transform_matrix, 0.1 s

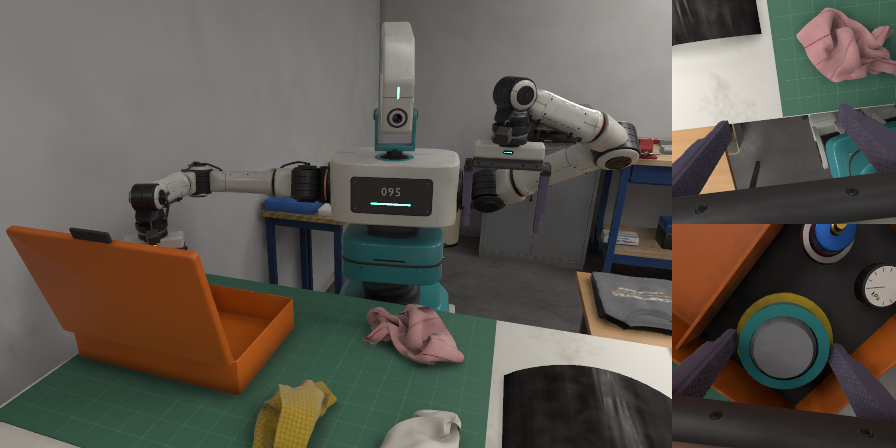R 381 -519 59, 0 1 -100, 41 -91 0, 109. L 323 242 281, -1 0 -100, -13 -99 0, 126. Base. Camera 1317 96 629, -92 -19 -34, -19 98 -1
right matrix: 0.912 0.409 0.005 0.381 0.409 -0.912 0.006 -0.519 0.007 -0.004 -1.000 0.059; gripper: 0.109
left matrix: 0.992 -0.130 -0.006 0.323 -0.130 -0.992 0.002 0.242 -0.006 -0.002 -1.000 0.281; gripper: 0.126
base: 0.000 0.000 0.000

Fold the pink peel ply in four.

right matrix: 0.912 0.409 0.004 0.381 0.409 -0.912 0.007 -0.519 0.006 -0.005 -1.000 0.067; gripper: 0.114
left matrix: 0.992 -0.130 -0.006 0.323 -0.130 -0.992 0.002 0.242 -0.006 -0.002 -1.000 0.280
